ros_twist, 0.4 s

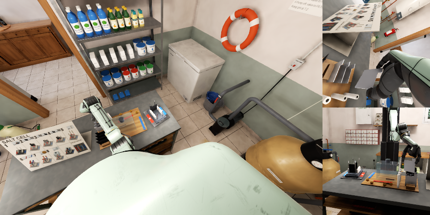R 804 34 208, 30 -28 -91, 69 73 0, 51, tips 20 8 149, 20 104 150, 8 53 81, -13 49 72. Base. Camera 83 -48 940, 43 -39 -82, -67 -74 0

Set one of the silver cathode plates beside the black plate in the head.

twist: {linear: {x: -0.058, y: -0.100, z: 0.073}, angular: {x: 0.00, y: 0.00, z: -0.72}}
gripper: {position: 0.036}
thumb: {thumb_x: 0.000, thumb_y: 0.000, thumb_z: 0.000}
index: {index_x: 0.000, index_y: 0.000, index_z: 0.000}
middle: {middle_x: 0.000, middle_y: 0.000, middle_z: 0.000}
ring: {ring_x: 0.000, ring_y: 0.000, ring_z: 0.000}
cmd_vel: {linear: {x: 0.000, y: 0.000}, angular: {z: 0.000}}
